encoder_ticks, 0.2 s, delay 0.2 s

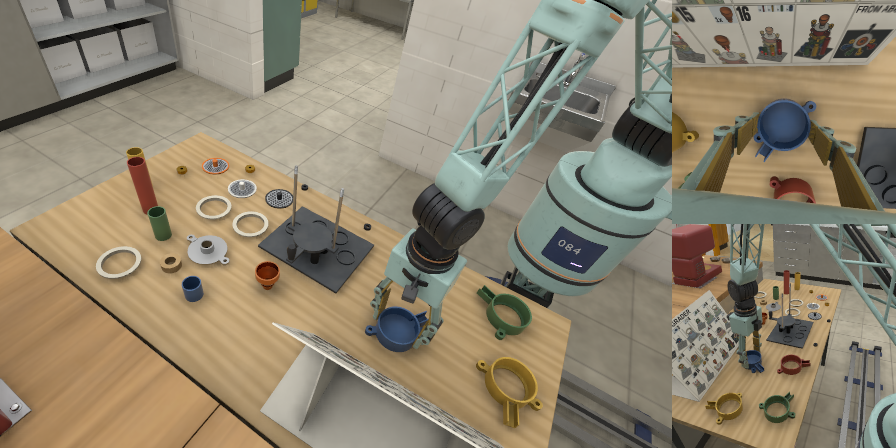R joints 26 47 117 0 16 -22, 637 -298 40, 0 0 -100, -9 -100 0, 94. Torso joints 155. Base. Camera 1136 -244 774, -64 -32 -70, -55 83 11
2346,2578,3382,2053,2233,1802,94,155,0,0,2048

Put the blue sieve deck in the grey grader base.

2350,2554,3381,2052,2257,1805,83,155,0,0,2048
